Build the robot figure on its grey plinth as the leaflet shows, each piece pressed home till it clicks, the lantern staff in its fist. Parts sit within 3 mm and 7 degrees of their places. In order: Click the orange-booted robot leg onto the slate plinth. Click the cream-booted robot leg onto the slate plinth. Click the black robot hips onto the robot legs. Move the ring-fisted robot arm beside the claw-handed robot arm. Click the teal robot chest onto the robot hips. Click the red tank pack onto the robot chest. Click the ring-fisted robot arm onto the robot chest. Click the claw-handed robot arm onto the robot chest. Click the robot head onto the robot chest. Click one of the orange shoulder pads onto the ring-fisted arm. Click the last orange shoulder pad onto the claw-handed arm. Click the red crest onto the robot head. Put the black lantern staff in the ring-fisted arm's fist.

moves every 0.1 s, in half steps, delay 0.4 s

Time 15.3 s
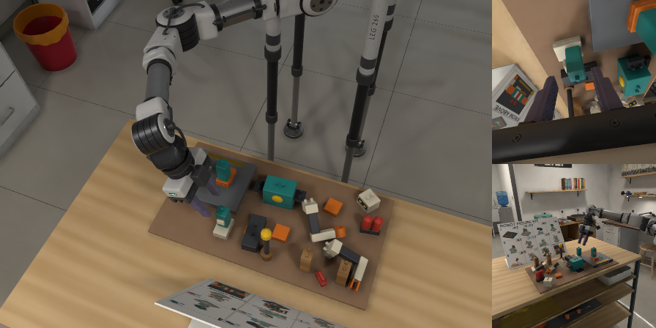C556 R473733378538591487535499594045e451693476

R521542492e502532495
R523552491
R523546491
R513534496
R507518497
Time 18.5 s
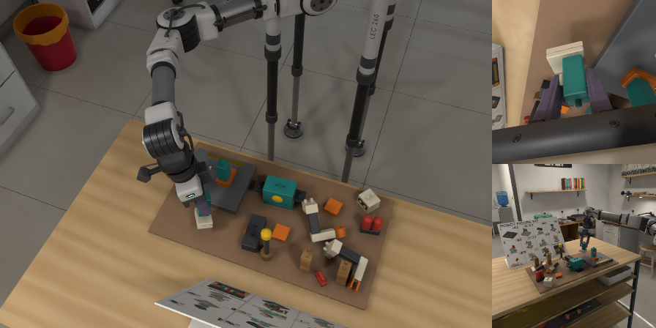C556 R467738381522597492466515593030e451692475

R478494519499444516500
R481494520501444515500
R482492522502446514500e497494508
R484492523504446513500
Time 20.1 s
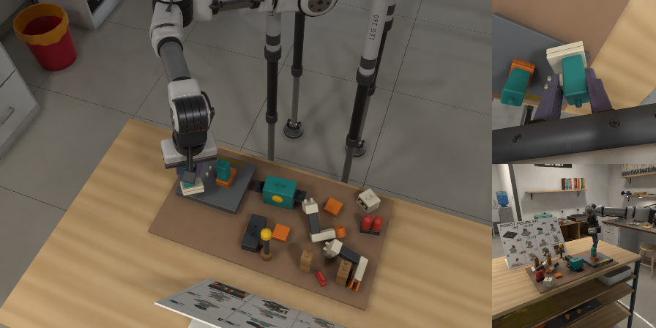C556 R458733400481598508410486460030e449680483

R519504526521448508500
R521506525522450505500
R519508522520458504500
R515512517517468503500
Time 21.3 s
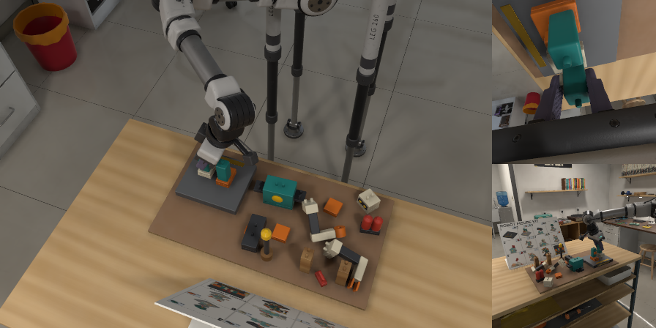C556 R465737411462591515464500407030e450672484

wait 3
R497504499
R495508498502500499500
R497512499
R500514500
R500514500
R500514500
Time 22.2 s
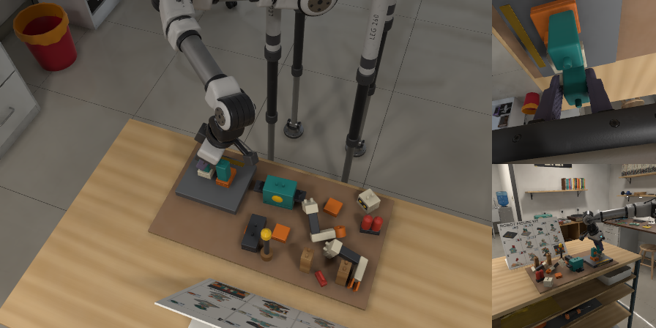C556 R465738411462591515464500407030e450673484

R498516501499500498500
R497520499
R497524499501500497500
R496526500
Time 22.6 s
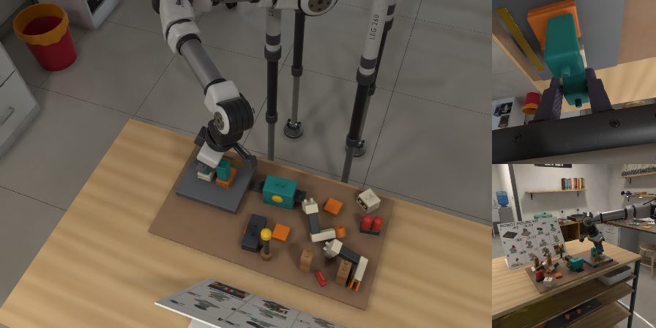C556 R465741411462591515464501407030e450674483

hold
hold
hold
R497516499
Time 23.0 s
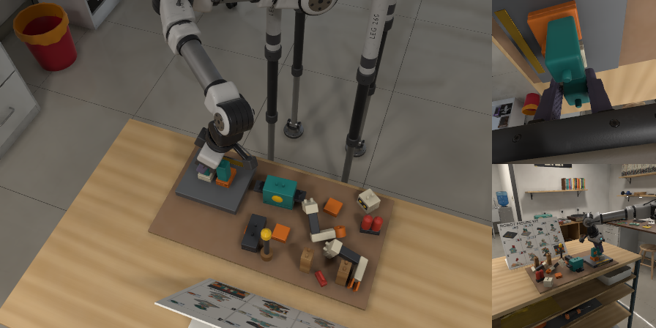C556 R465741411462591515464501407030e450674483

R497508499500500500500
R498500501
R498496501
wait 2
R498496501500500500515
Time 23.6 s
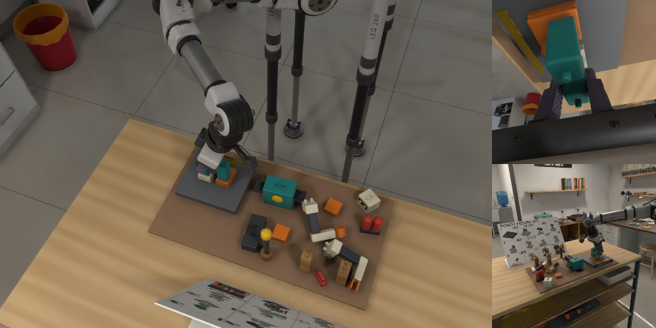C556 R465741411462591515464501407030e450674483

hold
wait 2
R500496500
hold
hold
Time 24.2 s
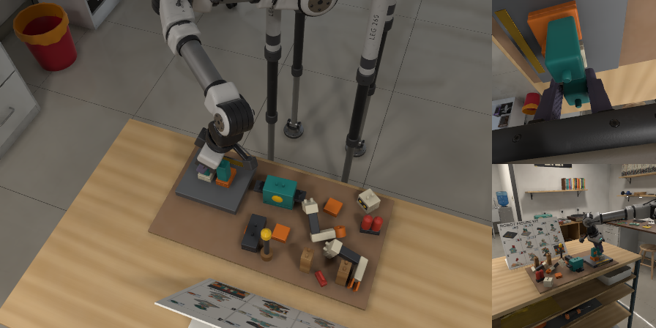C556 R465741411463591515464501407030e450674483

hold
R505488497
R511474495
R518456491
R524444486497500495515
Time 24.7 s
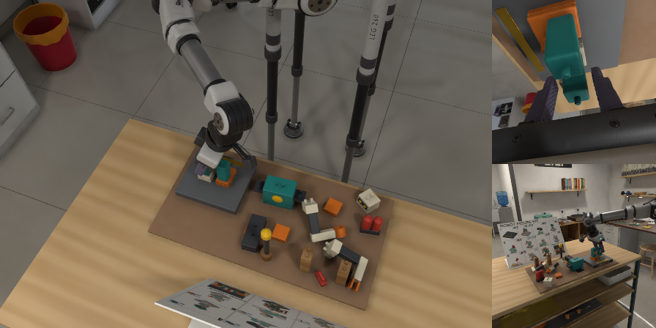C556 R465740411463591515464501407045e450674484

R536442465491498477500e504500489
R544452439487498460530
R545484423485498450500
R541512418481498447540
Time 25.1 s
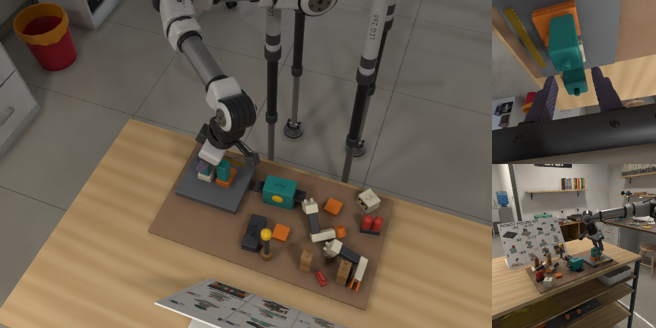C556 R467735410463591515464501407045e451671482

R537532420480498448532
R535538426480498448526
R536546427480496448500
R534550428480496448500
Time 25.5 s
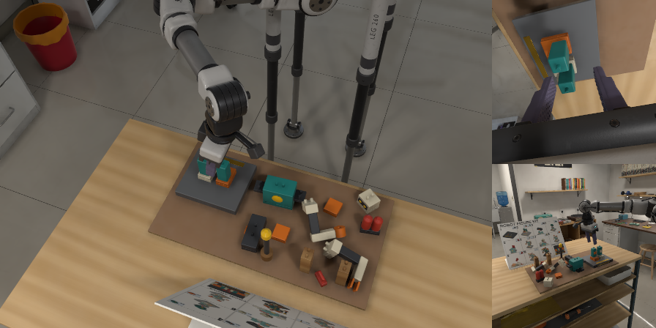C556 R476726397491599506466502406065e451678478

R532552438483498455500
R530548452486500467500
R524538471491500480500
R517526485495500489500
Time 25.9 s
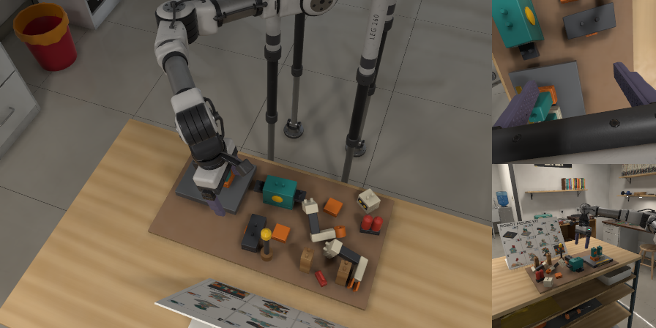C556 R484734381528596492469502405098e452695473

R508516494
R504508498
hold
hold
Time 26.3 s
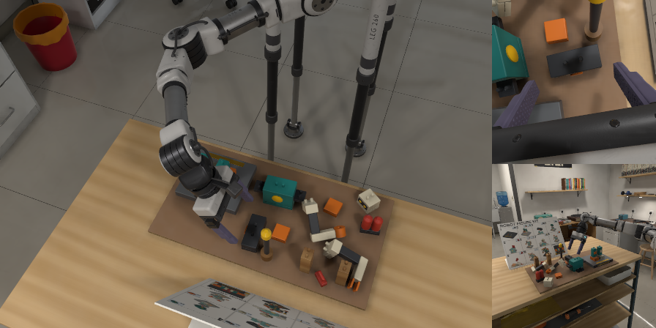C556 R490743372548586485470500405098e454706470

hold
R511518499
R521534499499500498500
R524540495
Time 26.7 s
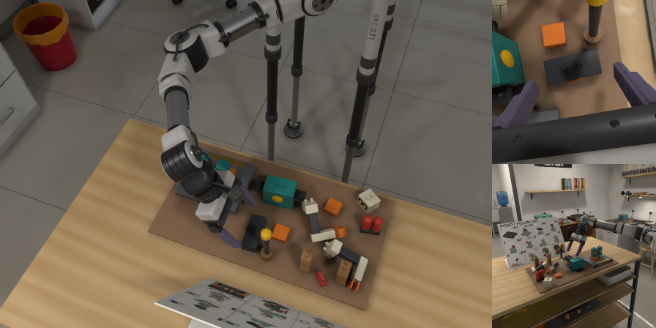C556 R490744372549586485470500405098e454706470

R520536495
R515526495
R512516497
R505508497
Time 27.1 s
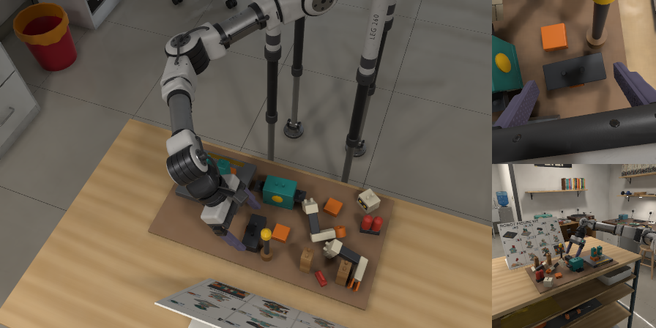C556 R494750371550585484470500405098e455710470

hold
hold
R500500500500498500460
R500500500500498500460
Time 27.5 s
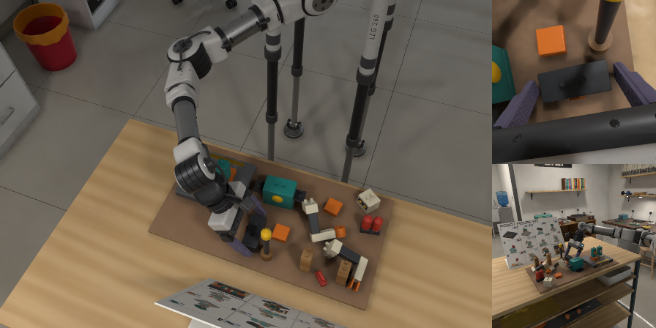C556 R496754370550585484470500405098e456711469

R500500500500500500460
hold
R500500500500500500460
R500500500500500500460
R500500500500500500490
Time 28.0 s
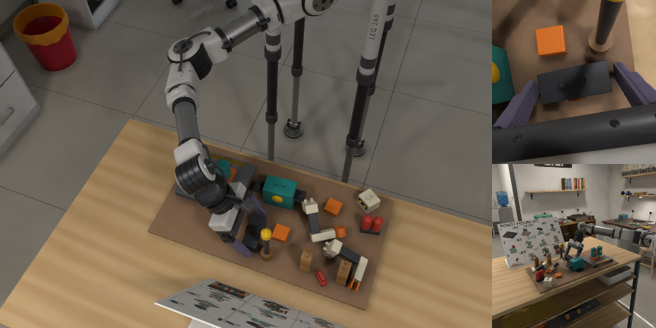C556 R496754370550585485471500404098e456712469

R500500500500500500490
R500500500500500500490
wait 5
R500486500500502500500
R499470503500506500500
R492456511500520500500
R484452518500534500500
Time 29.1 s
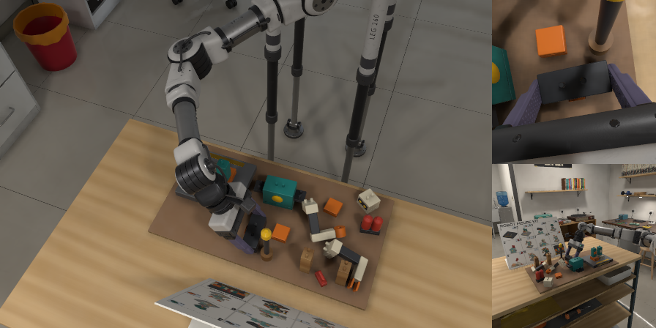C556 R496754370550585484470500405082e456712469

R478450528500546500500
R474450534500554500500
R472452538500558500500
R472458538500560500500
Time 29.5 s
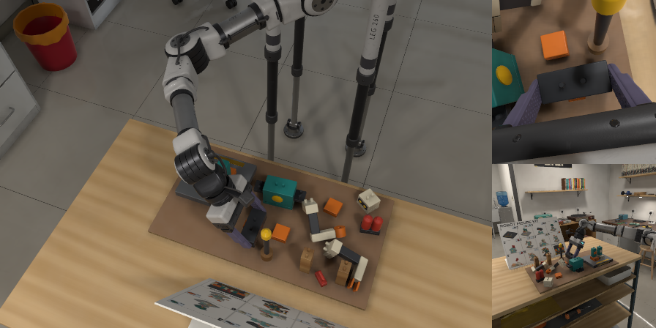C556 R495746372547585478457500410082e453708474

R472464538500560500500
R472466540502560499500e485474562
R471468541502560499500e488470559
R469468541500560500500e490462553
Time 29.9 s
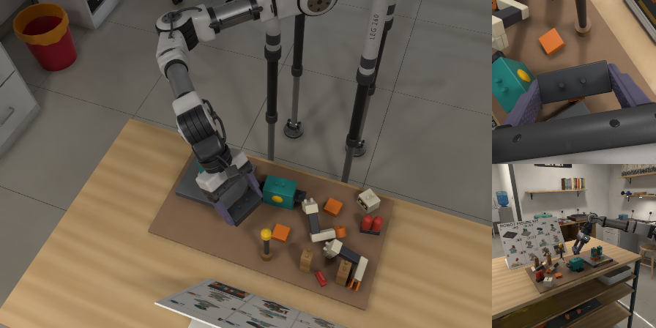C556 R490737379536586463428500430082e448704486

R468470544500560500500
R467470547500558500500
R463472553500558500500
R463476557500558500500
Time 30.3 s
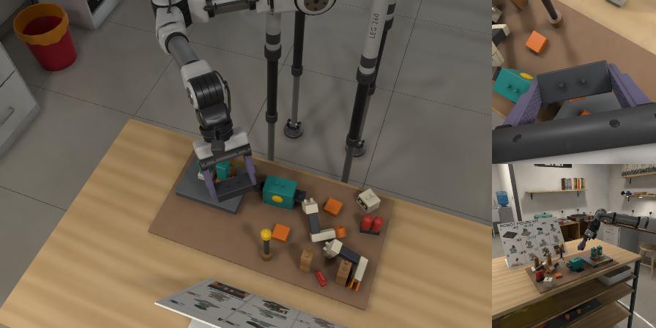C556 R483730389514586450404500473082e444695502

R466486554502552499500
R471500547502540499500
R481514529500526500500
R493518512500512500500
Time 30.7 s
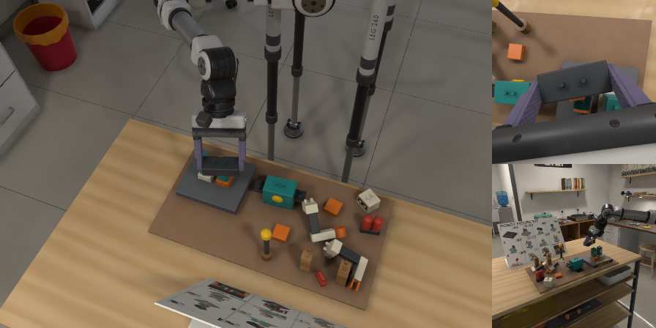C556 R475724400492585448401500515082e444687512

R497514504500504500500
R500508500
hold
hold
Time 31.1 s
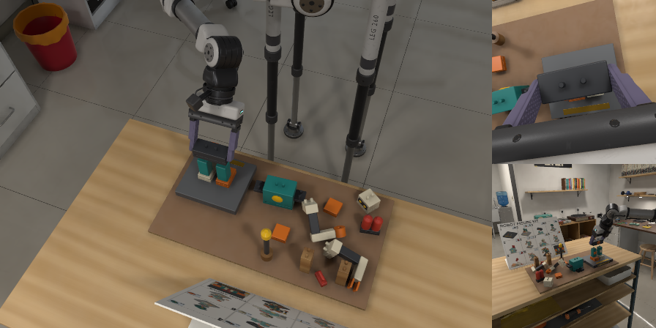C556 R471725406482585451406500535082e444685516

hold
R500506500502502499500
R500514500
R500516500
R500514500
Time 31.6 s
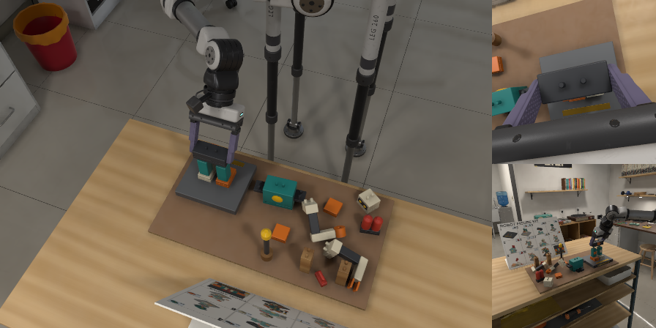C556 R471726406482586451406500535082e444686516

R500514500
R499516498502500499500
R499516498
R498524496504500498500
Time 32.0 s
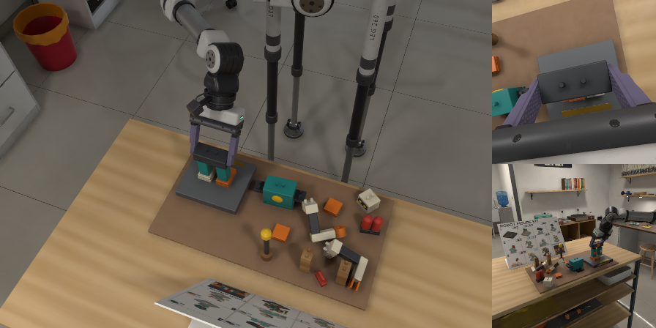C556 R471729406482586452407500536082e444687516

R498528496
R498530496505500497500
hold
hold
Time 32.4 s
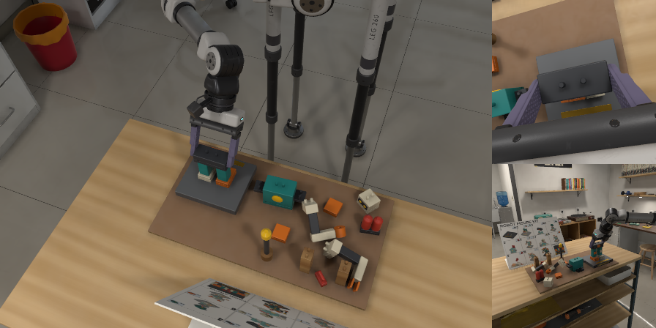C556 R471730406482586452407500536082e444688516

hold
R498518496504500498500
R497508499502500499500
R498502501500500500500
R498498501
R500496500
hold
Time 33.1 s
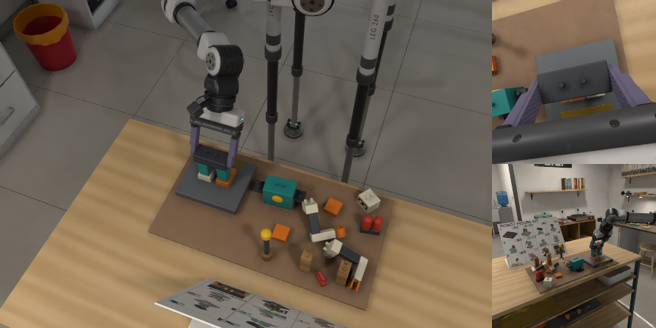C556 R471730406482586452407500536082e444688516

hold
R498496501500500500515
hold
hold
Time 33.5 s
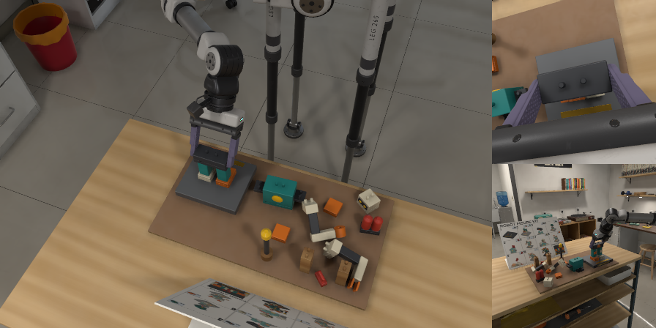C556 R471730406482586452407500536082e444688516

hold
hold
hold
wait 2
R503490507
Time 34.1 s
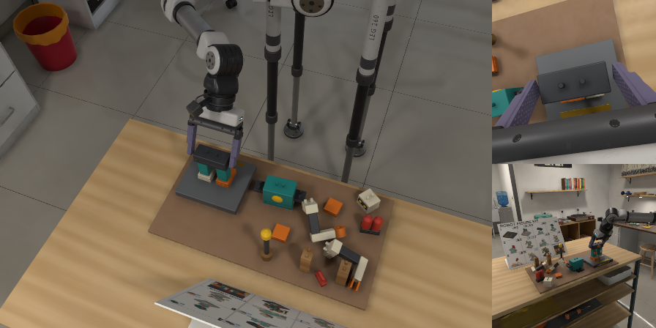C556 R471730406482586452407500536097e444688517

R506478513
R510462522500498500500
R519452522500496500489
R548456508504490498500
R577470490507482497477
R594488473511476495500
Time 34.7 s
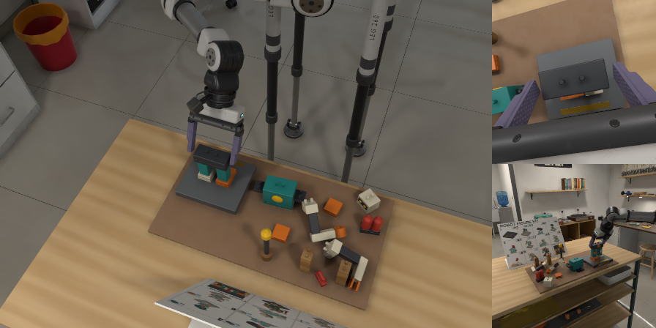C556 R472727408482586452407500536097e444685519

R597500463512472497469
R596510459512470497500
R595516457512470497485
R592522456514470498500
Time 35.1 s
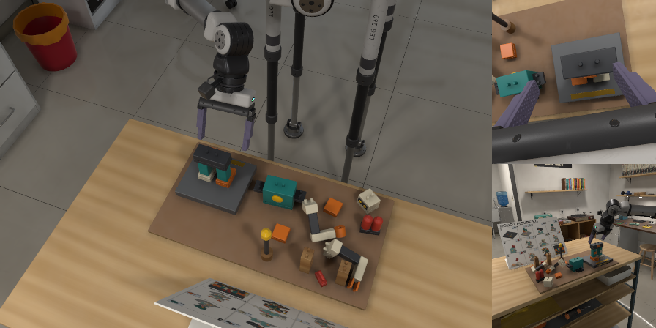C556 R483719409487587453404501527086e445680511

R589526455513468498496e524510398
R585532455513470498500
R579538456511474499500
R563538461507480501500
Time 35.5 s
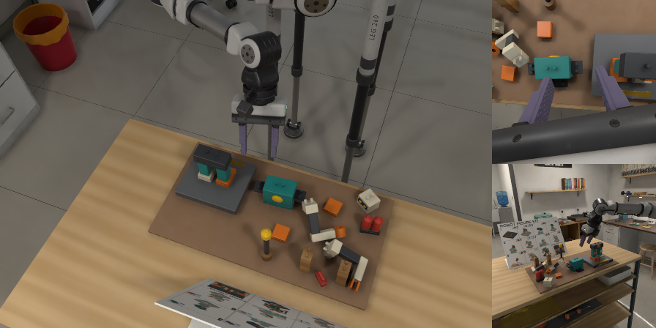C556 R503721400499592460400501506049e447678490

R547538469504484500500
R526532481503490501500
R510526489
R502516495
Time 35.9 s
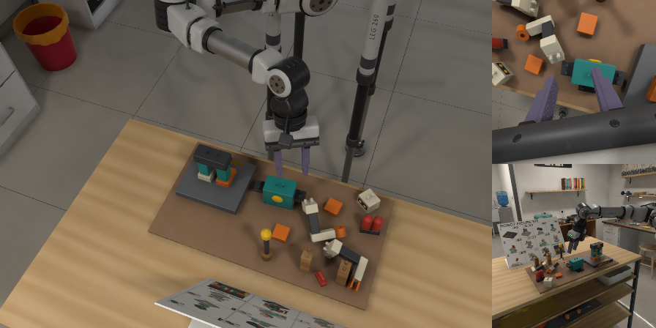C556 R521728391506595469401502486045e454681471

hold
hold
R500500500
hold
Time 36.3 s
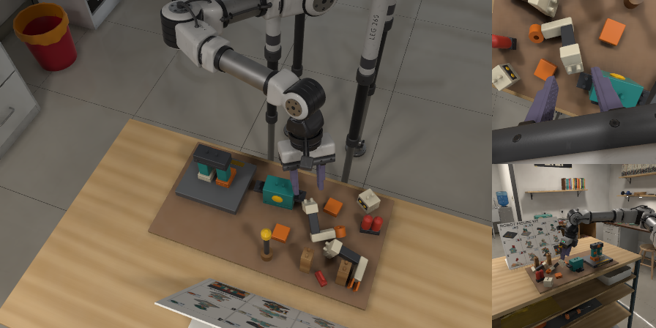C556 R526735387507596471402502480045e456683466

hold
R500522496502500499500
R503542492
R503548488501500497500
R503542488
R502532490500500500500
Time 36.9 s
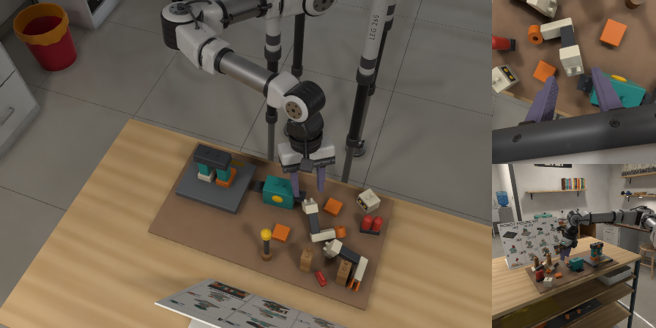C556 R526735387508595471402502480045e456684466

R502522495
hold
R500502500
R500500500500500500460
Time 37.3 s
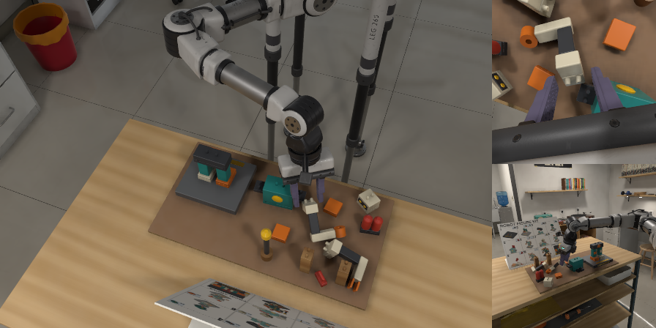C556 R526744384509596472402503480045e456688465

R500500500500500500460
R500500500500500500460
hold
R500500500500500500470
hold
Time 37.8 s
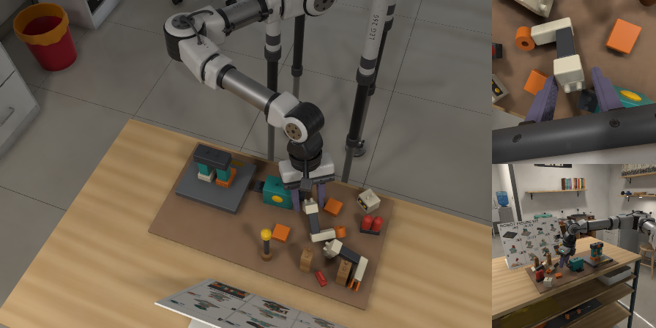C556 R526746384508596472402503480045e457689464

hold
hold
hold
hold
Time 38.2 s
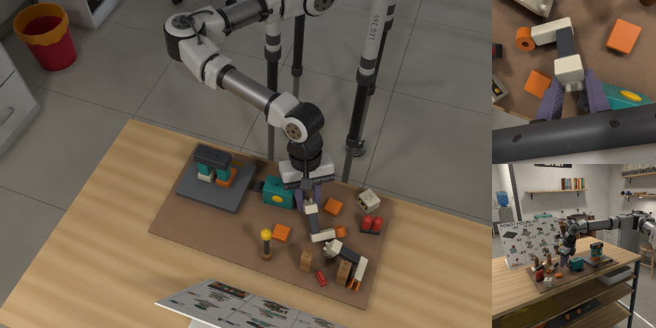C556 R526746384508596472402503480028e457689464

R500486500
R500470500
R499448498
R500434496
R500422491500508496500
R498420487502520490500
R498434487501534484500
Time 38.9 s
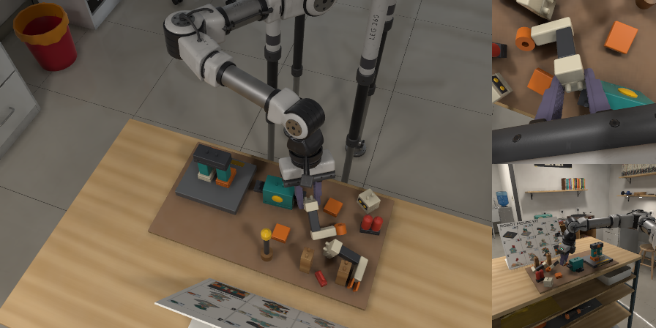C556 R526741384508596472402503480028e457686464

R500456487503544479500
R500470487504550476500
R500472487505550473500
R500476487508550474500
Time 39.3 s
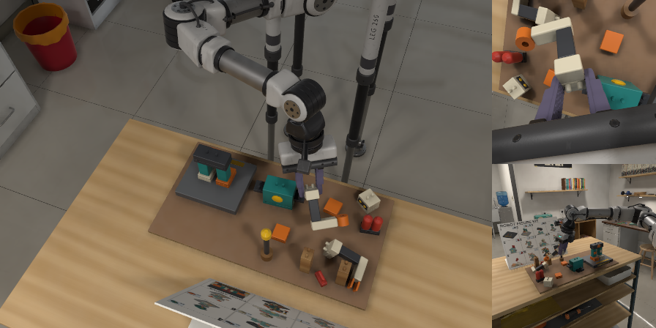C556 R526725382511595471401509494028e458680464

R499478485508550474500
R501480484509548473500e502508495
R499482483511548472500
R500486482514548473500
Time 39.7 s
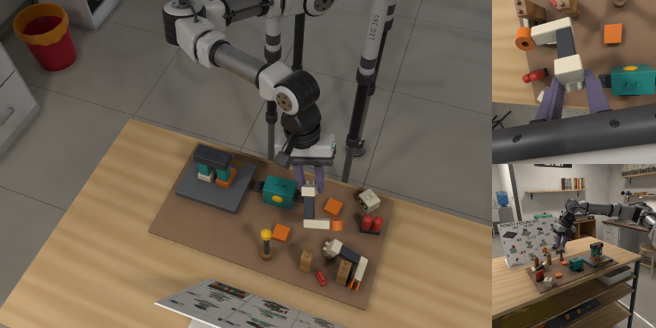C556 R526719379518594470408527530028e458679464

R499488480515548475500
R499492479517548474500
R499494479517548474500
R499498479518546474500
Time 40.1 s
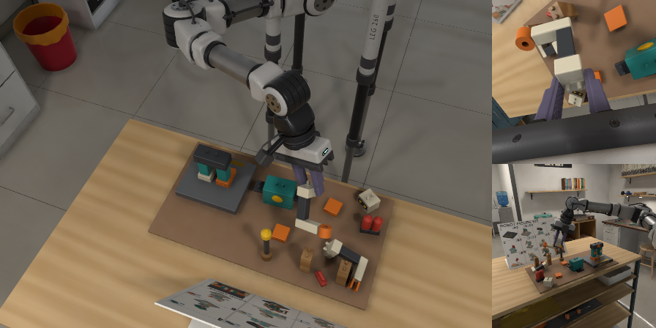C556 R526716376524592470428538558028e458680464

R499500479519546475500
R498502477522546476500
R498504477525544477500
R498508477526544476500
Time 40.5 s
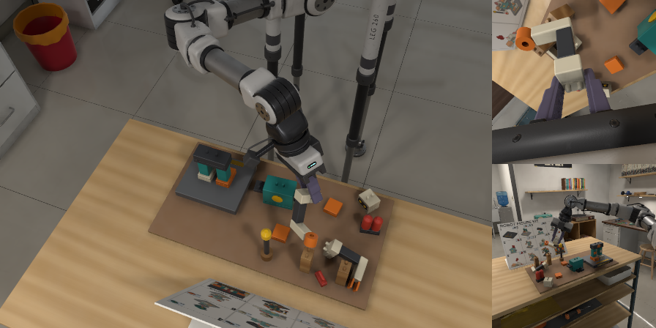C556 R526714371533590472465539585028e459681461

R498510477526544476500
R498512477527544478500
R498518472526542481500
R495534458523532487500
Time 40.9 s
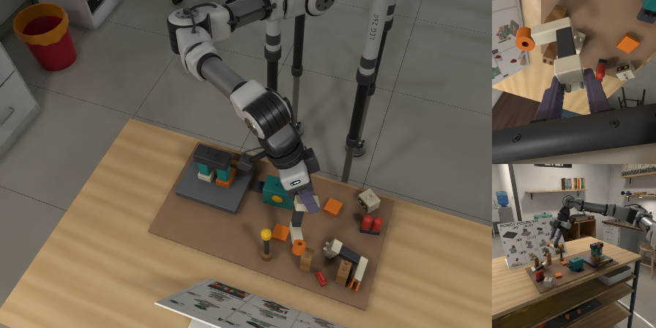C556 R526715366540589477501525597028e461682458

R490550447515522490500
R491558449508512494500
R493556461
R496542478
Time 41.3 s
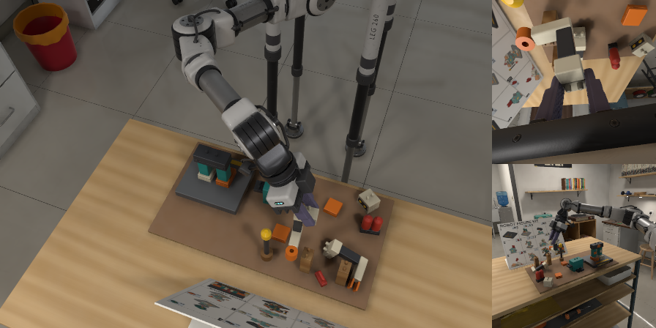C556 R525718361545587480529506595028e463683455

R498528490
R499514498
R500506500
hold
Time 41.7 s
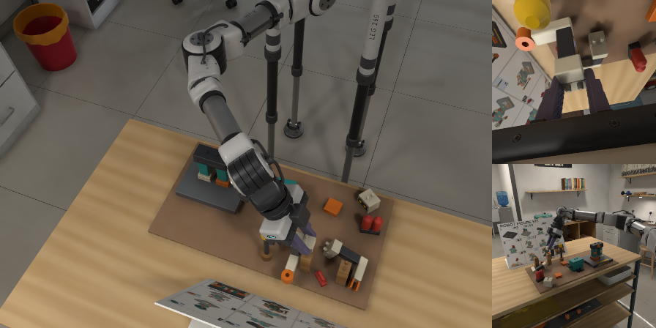C556 R523730351547586482536500593028e469690448

hold
hold
R503504501502502499500
R505508502502504499500
R505508502502504499500
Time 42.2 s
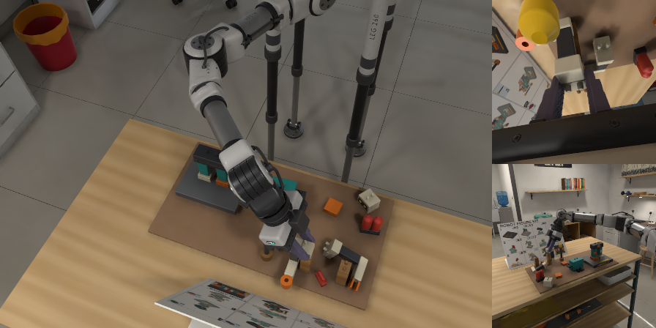C556 R523732351547586482536500593028e469691448

R500506500
R500508500
R500510500
R500510500
R500510500
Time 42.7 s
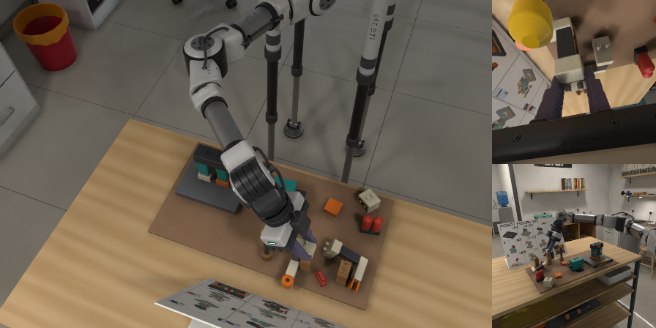C556 R524733351547586481538499592028e469691448

R500506500e498512501
hold
hold
hold
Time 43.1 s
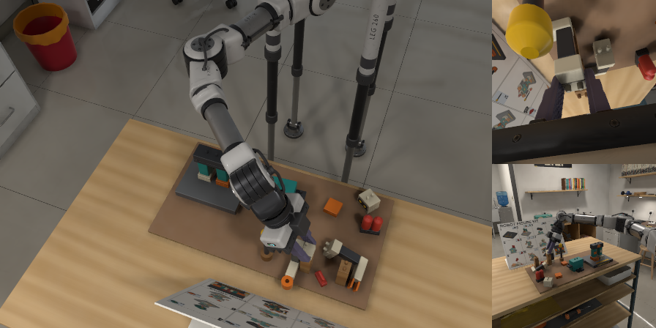C556 R524735351547586482538499592028e469692448

R500500500500500500515
hold
hold
hold
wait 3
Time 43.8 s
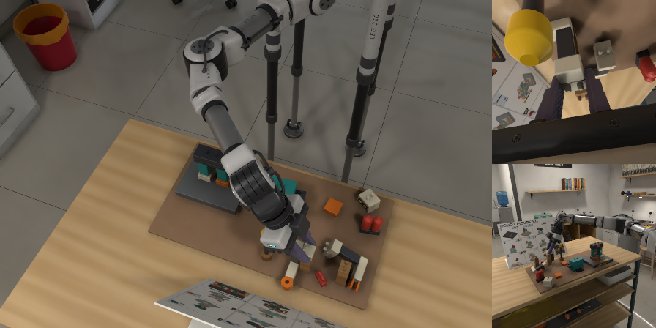C556 R524736351547586481538499592028e469694448

hold
R495488503
R487474506
R480462509496494502500
R476460514491484504500
